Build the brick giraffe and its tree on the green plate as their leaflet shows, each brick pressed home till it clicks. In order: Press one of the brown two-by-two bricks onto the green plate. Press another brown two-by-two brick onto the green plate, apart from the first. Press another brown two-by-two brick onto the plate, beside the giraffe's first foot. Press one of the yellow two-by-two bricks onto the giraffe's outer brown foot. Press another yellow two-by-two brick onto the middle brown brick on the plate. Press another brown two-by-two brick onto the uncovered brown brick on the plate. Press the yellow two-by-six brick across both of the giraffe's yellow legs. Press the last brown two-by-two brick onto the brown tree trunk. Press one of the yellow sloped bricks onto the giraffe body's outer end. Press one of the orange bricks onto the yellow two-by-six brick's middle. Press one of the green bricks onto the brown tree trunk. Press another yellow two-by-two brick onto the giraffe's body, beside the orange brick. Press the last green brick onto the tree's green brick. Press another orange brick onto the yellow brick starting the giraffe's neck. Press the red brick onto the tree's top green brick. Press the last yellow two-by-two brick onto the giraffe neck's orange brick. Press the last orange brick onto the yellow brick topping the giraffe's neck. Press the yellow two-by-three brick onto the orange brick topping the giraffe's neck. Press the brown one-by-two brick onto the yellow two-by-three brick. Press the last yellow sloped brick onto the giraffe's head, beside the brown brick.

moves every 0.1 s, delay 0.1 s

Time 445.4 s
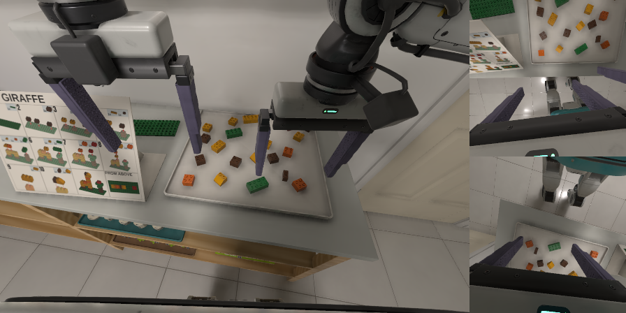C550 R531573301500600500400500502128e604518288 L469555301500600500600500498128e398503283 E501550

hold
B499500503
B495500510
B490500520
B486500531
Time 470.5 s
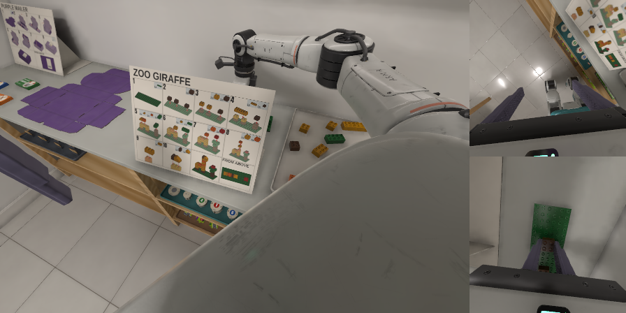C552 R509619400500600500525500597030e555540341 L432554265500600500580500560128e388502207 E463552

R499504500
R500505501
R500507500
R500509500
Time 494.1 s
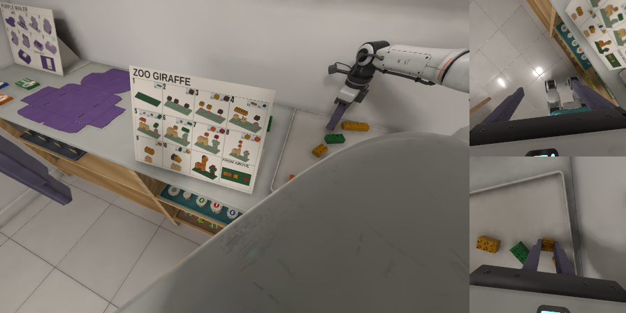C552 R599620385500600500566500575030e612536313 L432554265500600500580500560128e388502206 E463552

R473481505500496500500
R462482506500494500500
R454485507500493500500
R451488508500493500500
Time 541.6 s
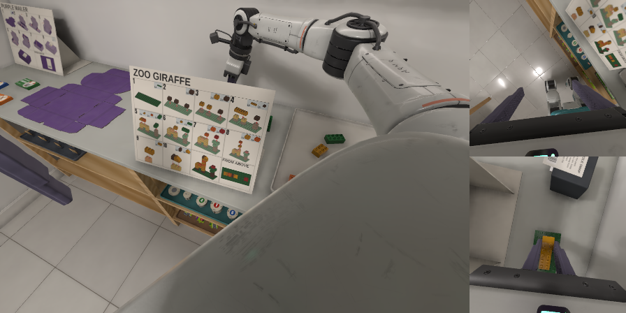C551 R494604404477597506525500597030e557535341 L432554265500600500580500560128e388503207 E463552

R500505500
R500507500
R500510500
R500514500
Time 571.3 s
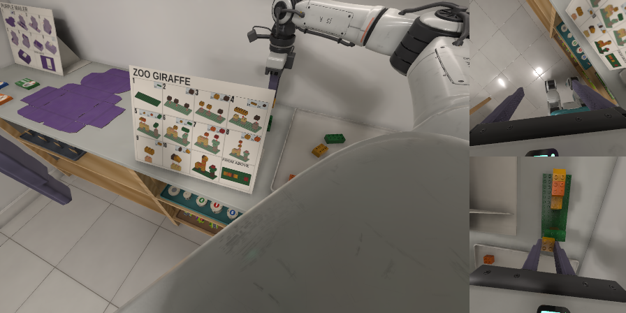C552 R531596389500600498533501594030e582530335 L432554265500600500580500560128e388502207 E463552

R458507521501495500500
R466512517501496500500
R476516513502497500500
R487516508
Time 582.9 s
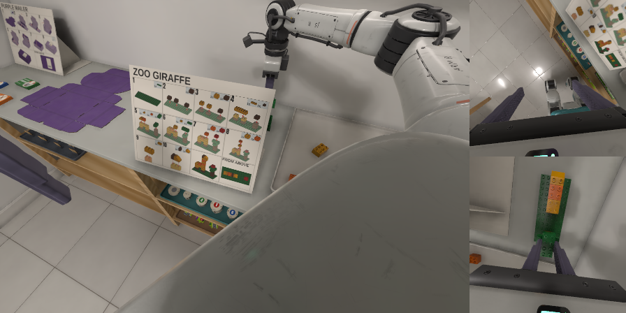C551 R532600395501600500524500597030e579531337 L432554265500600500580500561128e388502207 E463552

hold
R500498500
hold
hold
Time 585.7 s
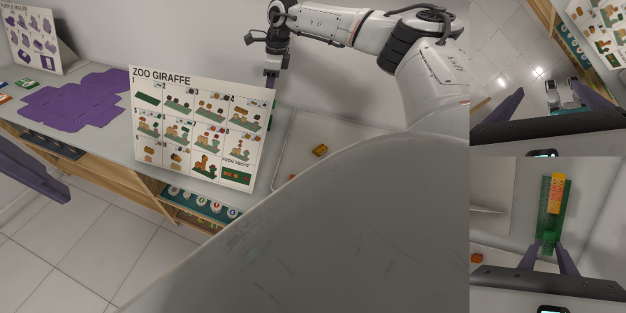C552 R532598394500600500524500597042e581530336 L432553265500600500580500560128e388502207 E463552

R516484478500485500500
R517491474499482500500
R517497472499481500500
R515500471499482500500
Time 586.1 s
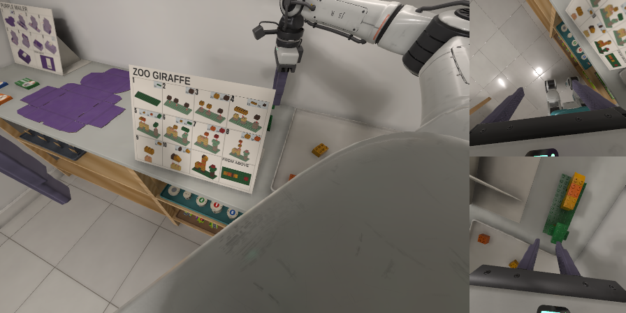C551 R538591385500600500502500600042e591529331 L432553265500600500580500560128e388502207 E463552

R514503470499482500500
R513504469499481500500
R512505469500482499500
R510506469500482499503
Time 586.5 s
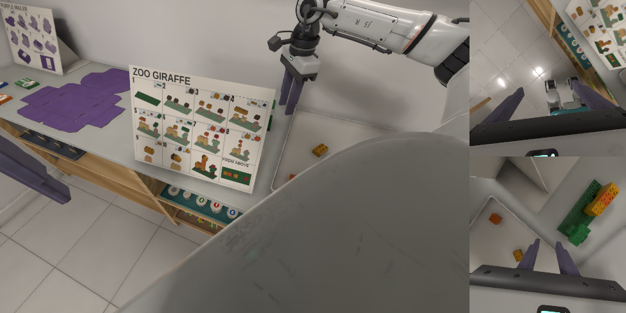C552 R544592372499600500474500597042e602532324 L432553265500600500580500560128e388502207 E463552

R509507469499482500500
R508508468499482500500
R506509468499482500500
R505510467499481500500
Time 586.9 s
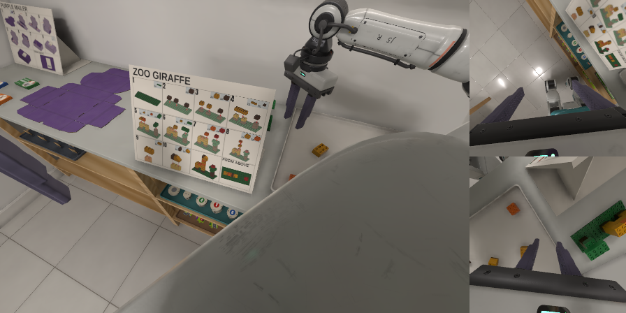C552 R548595358500600501449499586045e611534315 L432553265500600500580500560128e388502207 E463552

R504511467499481500500
R502512468499482500500
R501513468499482500500
R499514467499482500500
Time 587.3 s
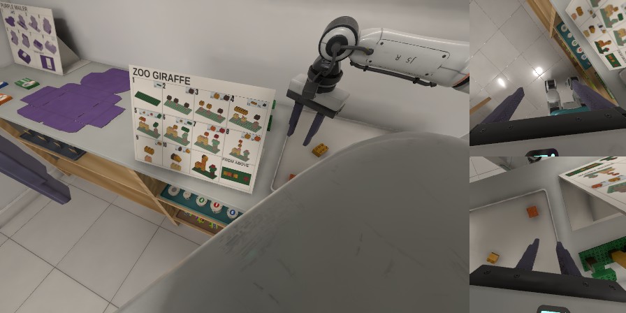C551 R550599344500600500427500568045e616535308 L432553265500600500580500560128e388502207 E463552

R498515467500482500500
R497516470500483500500
R497517473499485500500
R497517478499488500500
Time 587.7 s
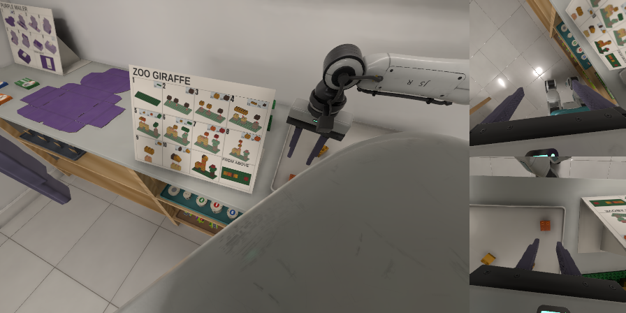C551 R549606330500600501411500546045e620536303 L432553265500600500580500560128e388502207 E463552

R498516485500492500500e500503499 Le499500500
R498514492500495500500
R499509497
R500506499
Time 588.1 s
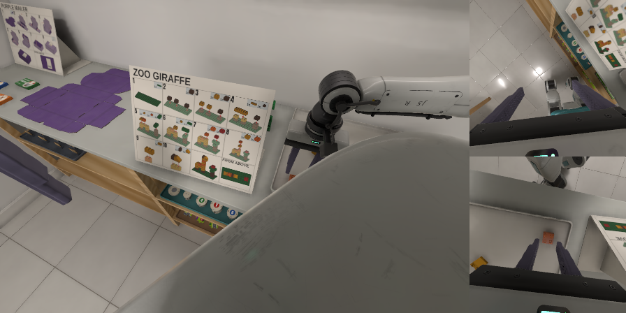C551 R548613323500600501406500533045e620537302 L432554265500600500580500560128e388503207 E463552

hold
R500501500
hold
hold
R500504500
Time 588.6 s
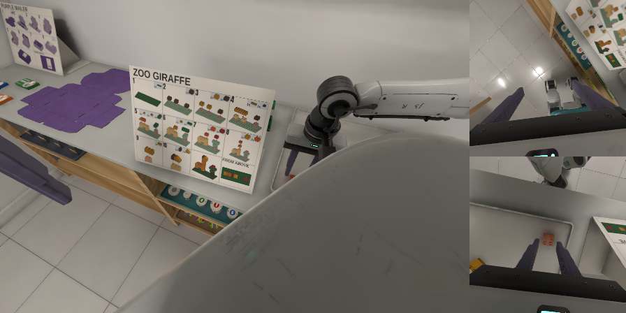C552 R548615322500600500406500533045e620536302 L432554265500600500580500560128e388503207 E463552

R499509499
R499512499
R500512500
R500509500
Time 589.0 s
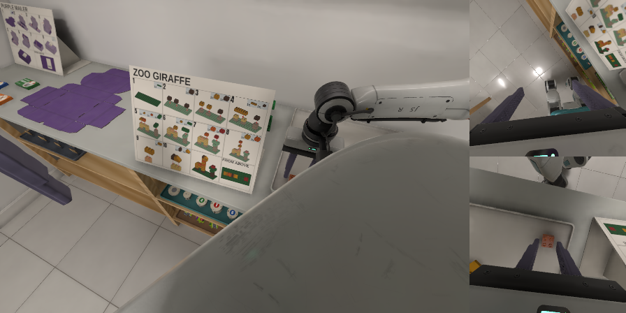C552 R548618322500600500405500533045e619536303 L432554265500600500580500560128e388503207 E463552

R500506500
hold
hold
R500500501500500500475
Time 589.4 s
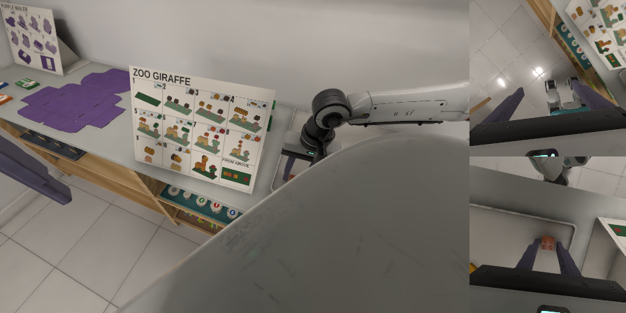C552 R548621322500600500406500533045e619536304 L432554265500600500580500560128e388503207 E463552

hold
R500500500
hold
hold
hold
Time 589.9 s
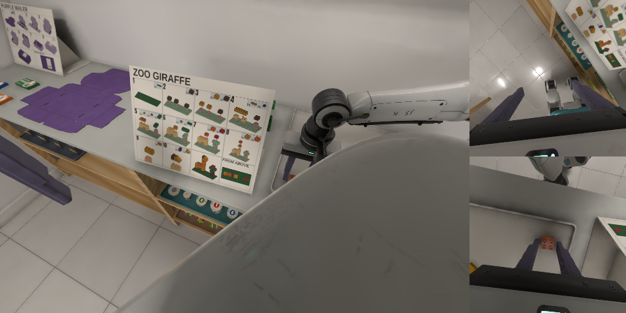C552 R548621322500600500406500533045e619536304 L432554265500600500580500560128e388503207 E463552

hold
hold
R500499500
R501494502
R502489506
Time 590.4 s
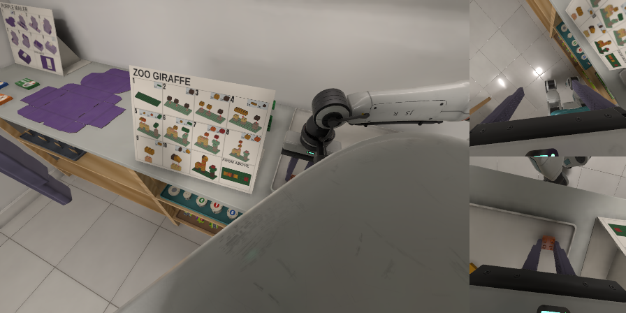C552 R548621322500600500406500533030e619536304 L432554265500600500580500560128e388503207 E463552

R503483515
R505479526500499500500
R506478536
R506479542500499500500
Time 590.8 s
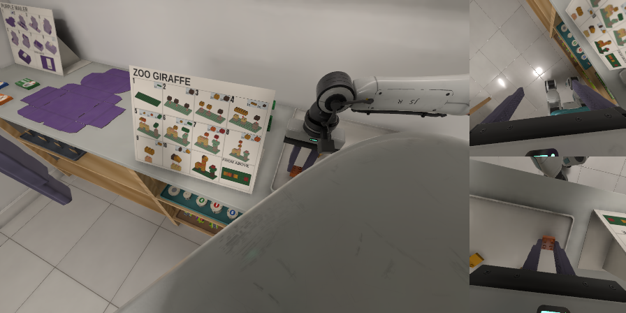C551 R550614329500600500405500532030e620536303 L432554265500600500580500560128e388503207 E463552

R503480546
R500481547501499499500
R496482548501498499500
R492483547
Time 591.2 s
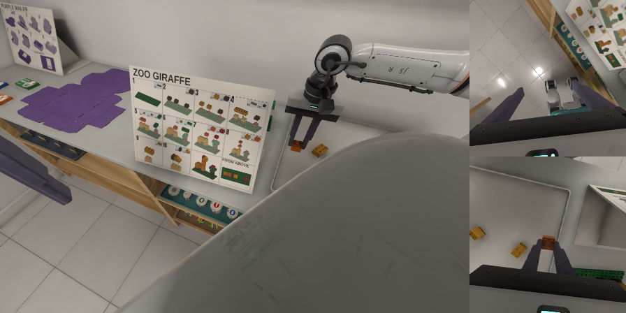C551 R551605348500600500405500531030e615535310 L432554265500600500580500560128e388503207 E463552

R487484547501499500500
R483485546501499500500e471491529 Le500500500
R479486544
R475487542501499500500
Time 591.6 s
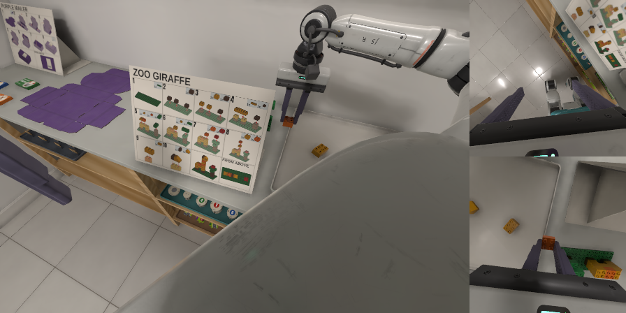C551 R546598369500600499404500529030e604533322 L432554265500600500580500560128e388503207 E463552

R470490539501498500500
R466492538
R462494534501499500500
R460497531
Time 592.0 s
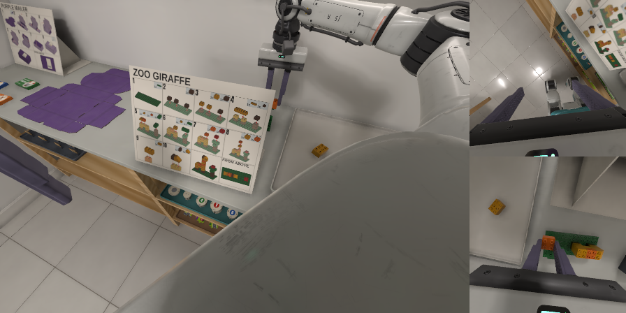C552 R533593386500600499404500527030e586529334 L432554265500600500580500560128e388503207 E463552

R459501527502499499500
R461506523502498499500
R468512517
R477517512
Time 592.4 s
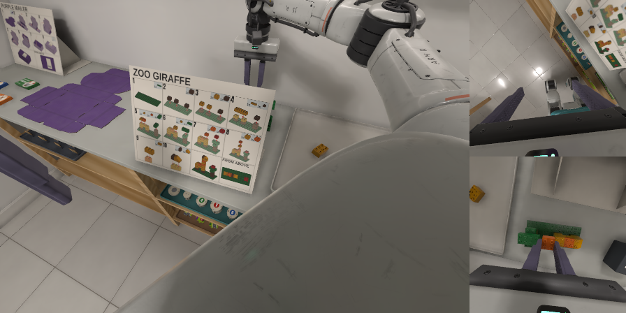C552 R515593398500600499403501525030e563528340 L432554265500600500580500560128e388503207 E463552

R487516507
R495513503
R499507501
hold
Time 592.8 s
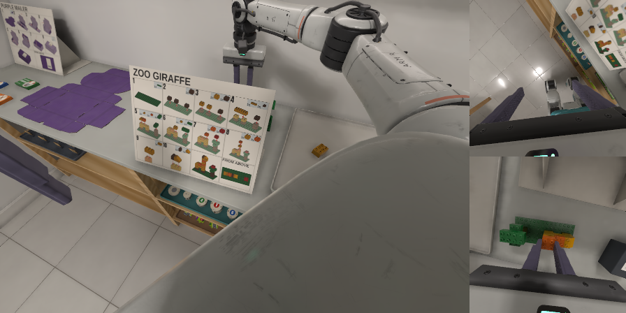C552 R509599401500600500403500525030e554531341 L432554265500600500580500560128e388503207 E463552

hold
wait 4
R500501501
R500503501
R500504501
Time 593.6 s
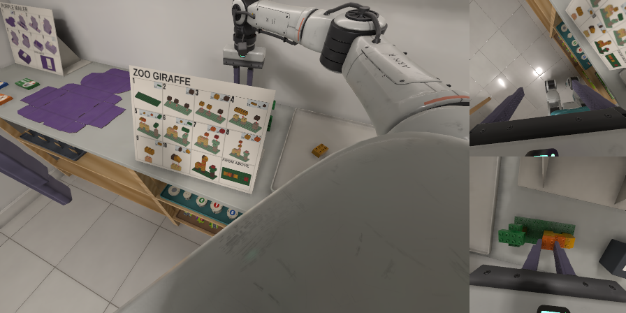C551 R509600401500600500403500525030e554531341 L432554265500600500580500560128e388503207 E463552

R500505500
R500506500
R500509500
R500513500
